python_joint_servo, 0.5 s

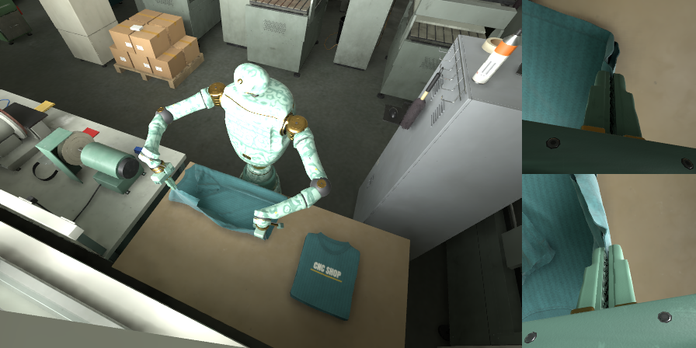R joints 81 40 -74 80 125 -93 -37, 557 -174 218, 3 43 -90, 98 17 11, 2. L joints 76 53 -88 91 109 -95 -12, 475 319 97, -7 -1 -100, 98 19 -7, 2. Torso joints 366. Base. Camera 901 549 1283, -50 -30 -81, -53 84 2
right.servo_j([1.417, 0.690, -1.289, 1.393, 2.178, -1.622, -0.638])
right.gripper.move(0.002)
left.servo_j([1.334, 0.928, -1.540, 1.589, 1.910, -1.656, -0.210])
left.gripper.move(0.002)
torso.move(0.366)
base.move(0.000, 0.000, 0.000)

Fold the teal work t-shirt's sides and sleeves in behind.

right.servo_j([1.414, 0.704, -1.290, 1.415, 2.181, -1.622, -0.627])
right.gripper.move(0.001)
left.servo_j([1.331, 0.936, -1.540, 1.602, 1.899, -1.649, -0.205])
left.gripper.move(0.000)
